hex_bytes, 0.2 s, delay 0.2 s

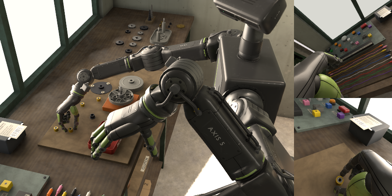R -310 947 1070, 15 91 -38, -93 1 -36, 12, tips 15 28 124, 15 66 125, 7 44 74, -10 40 66, -21 39 60. L -38 519 519, 0 100 0, 99 0 -12, 96, tips 15 12 123, 21 -106 124, 4 -106 125, -13 -107 122, -28 -104 102. Base. Camera 976, 1 59 81, 100 -1 0

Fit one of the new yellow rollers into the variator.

800800800800800800F0C800800800801802801800800800800800800800800800800800800800800800000800800800800800800800800800800800800800800800800800800
